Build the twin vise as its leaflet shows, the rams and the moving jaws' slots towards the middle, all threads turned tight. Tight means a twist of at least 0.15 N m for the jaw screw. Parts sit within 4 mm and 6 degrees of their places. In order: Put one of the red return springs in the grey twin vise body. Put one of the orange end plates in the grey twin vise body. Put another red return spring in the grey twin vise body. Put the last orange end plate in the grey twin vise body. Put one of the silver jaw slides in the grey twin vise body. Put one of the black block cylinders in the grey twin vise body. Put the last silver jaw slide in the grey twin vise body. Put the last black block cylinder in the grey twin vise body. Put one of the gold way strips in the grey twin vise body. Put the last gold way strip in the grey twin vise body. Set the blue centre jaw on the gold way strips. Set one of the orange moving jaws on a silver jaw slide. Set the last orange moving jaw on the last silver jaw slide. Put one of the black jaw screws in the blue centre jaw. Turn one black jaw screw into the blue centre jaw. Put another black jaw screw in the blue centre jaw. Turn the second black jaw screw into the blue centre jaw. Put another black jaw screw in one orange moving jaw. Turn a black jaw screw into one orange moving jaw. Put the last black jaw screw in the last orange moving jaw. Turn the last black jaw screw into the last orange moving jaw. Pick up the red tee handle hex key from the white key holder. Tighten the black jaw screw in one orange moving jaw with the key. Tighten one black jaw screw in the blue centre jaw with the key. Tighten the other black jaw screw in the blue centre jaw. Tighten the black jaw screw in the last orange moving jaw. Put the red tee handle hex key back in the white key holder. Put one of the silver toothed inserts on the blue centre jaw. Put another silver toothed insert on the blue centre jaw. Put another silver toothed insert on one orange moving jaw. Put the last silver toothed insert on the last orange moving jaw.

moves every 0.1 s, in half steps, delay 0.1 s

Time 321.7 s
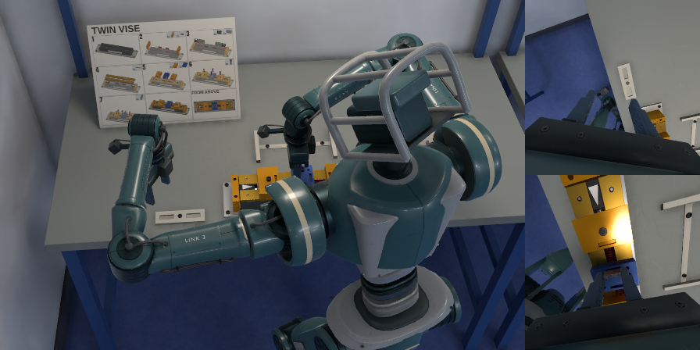C549 R513831538500600500493500600029e578762572 L428814507500600500542500591061e427774435

R501506502
R502510499
R502512499
R500512500
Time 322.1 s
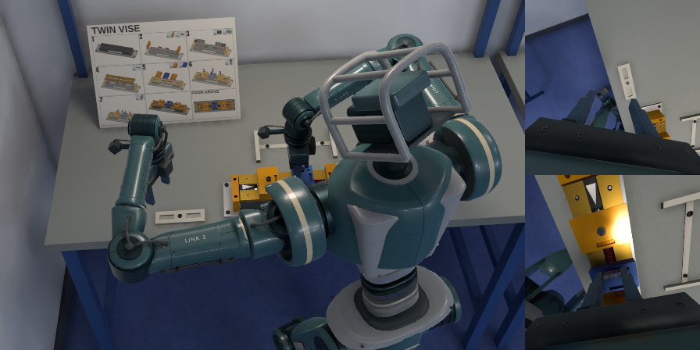C549 R513832538500600500494500600029e578763573 L428814507500600500542500591061e427774435

R500512500
R500512500
R500510500
hold
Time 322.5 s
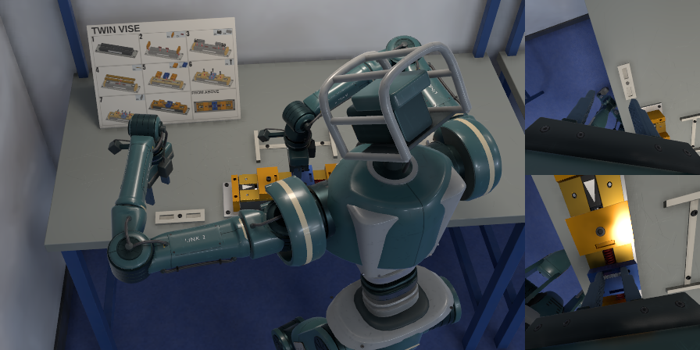C549 R513835538500600500494500600029e578764573 L428814507500600500542500591061e427774435

R500500500
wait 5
R500500500500500500510
hold
hold
